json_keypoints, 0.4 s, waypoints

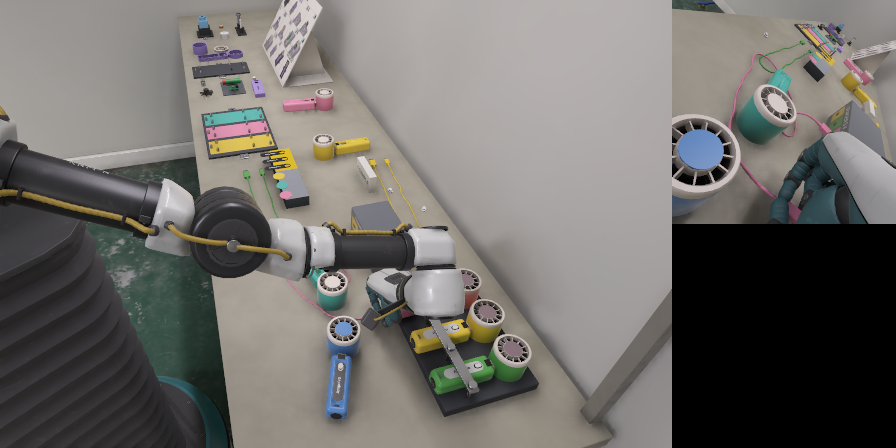R 480 -448 25, 7 8 -99, 33 94 9, 0, tips 21 38 106, 19 51 108, 7 45 65, -10 42 58, -22 41 53. Base. Camera 20 -756 729, 55 51 -66, 69 -72 1
{"arm": {"points": [472.2, -457.4, 144.0, 477.2, -457.8, 23.7, 483.8, -439.0, 25.5], "thumb": [21.5, 37.8, 106.4], "index": [19.1, 51.5, 107.7], "middle": [6.5, 44.7, 65.0], "ring": [-10.2, 42.4, 57.9], "little": [-21.7, 40.8, 52.6]}, "base": [0.0, 0.0, 0.000]}

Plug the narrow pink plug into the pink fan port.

{"arm": {"points": [475.8, -457.0, 147.2, 481.2, -457.7, 26.9, 487.8, -438.9, 28.7], "thumb": [19.5, 49.9, 99.6], "index": [22.1, 39.4, 100.1], "middle": [6.5, 44.6, 65.1], "ring": [-10.1, 42.6, 58.2], "little": [-21.0, 40.6, 53.0]}, "base": [0.2, 0.2, 0.000]}
